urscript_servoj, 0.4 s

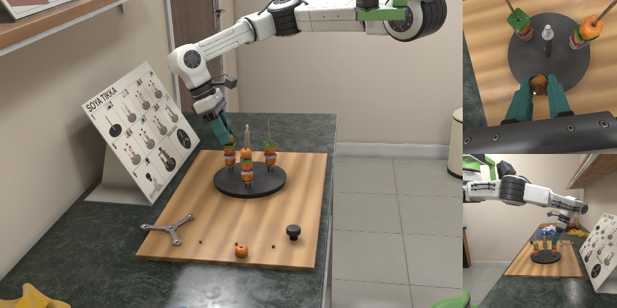R joints 37 86 -103 78 -75 94 -136, 783 45 950, -40 3 -92, 7 100 0, 26. Torso joints 449. Base. Camera 475 1347 1494, 20 -89 -41, -98 -20 -6
servoj([0.6507, 1.4972, -1.7949, 1.3641, -1.3068, 1.6328, -2.3706])
rq_move(186)
set_torso([0.449])
set_base([0.000, 0.000, 0.0000])

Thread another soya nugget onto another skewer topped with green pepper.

servoj([0.6516, 1.4979, -1.7945, 1.3661, -1.3073, 1.6319, -2.3693])
rq_move(150)
set_base([0.000, 0.000, 0.0001])
